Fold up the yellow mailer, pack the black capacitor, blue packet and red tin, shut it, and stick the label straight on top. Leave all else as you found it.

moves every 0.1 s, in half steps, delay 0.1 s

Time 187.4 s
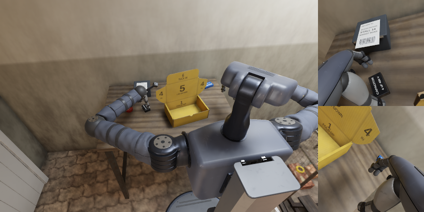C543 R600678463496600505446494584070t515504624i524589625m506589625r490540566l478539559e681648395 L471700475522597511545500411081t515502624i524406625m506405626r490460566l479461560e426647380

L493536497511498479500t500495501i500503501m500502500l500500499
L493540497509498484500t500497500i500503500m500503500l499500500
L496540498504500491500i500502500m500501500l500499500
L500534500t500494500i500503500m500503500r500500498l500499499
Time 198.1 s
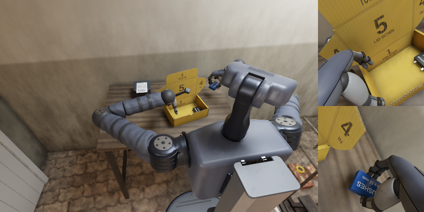C543 R589689494497600504425495567041t515517625i524573625m507573625r490542556l478542551e661657416 L512685445524597506519502402076t515499624i524407625m506407625r490460566l479461560e428643384

R487500403497460501500e536502467 L416498484498506510500
R468500417497460501500e516504483 L414498494498508510500
R449500435499460502500 L412500513499508508500
R435502449499460502500 L417502528499506508500
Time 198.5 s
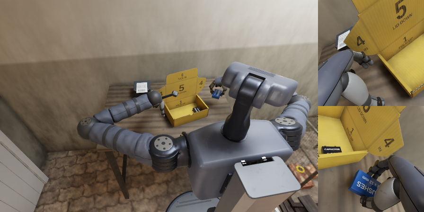C543 R587689477496600502411495546041t515517625i524573625m507573625r490542556l478542551e666658412 L496685442518598504514502401076t515499624i524407625m506407625r490460566l479461560e422641372

R423502461497460501500 L422502541499504508500
R415500471498460499500 L427502550499506508500
R411500473500460500500 L427502554499506508500
R410500473499462502500t502512498r500501499 L427502554500504506500
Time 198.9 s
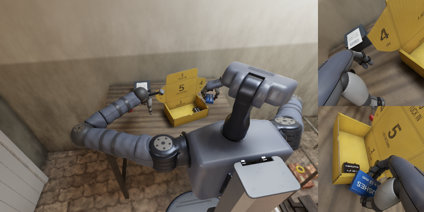C543 R571689467495600501402495518041t515517625i524573625m507573625r490542556l478542551e658660418 L479685449512599502510501400076t515499624i524407625m506407625r490460566l479461560e419640365

R411498473499462502500 L430502553500504506500
R411498473500462500500e424498542 L430502553499506508500e503494512
R411500473500462500500 L430502553499506508500e506492518
R413504474500462500500 L430502553501504509500
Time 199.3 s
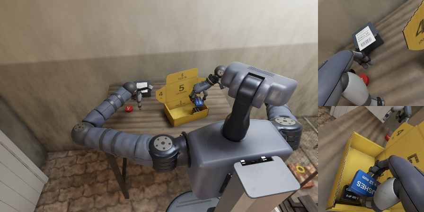C543 R550689461495600499401495486041t516517624i524573625m507573625r490543556l478542551e638661429 L461686462506600500505500400076t515499624i524407625m506407625r490460566l479461560e420639367

R428528485499470502500 L430504553501504507500
R448558495500478500500 L431508549500506506500
R472580504 L444530541500504506500
R490586504 L461552531500502506500
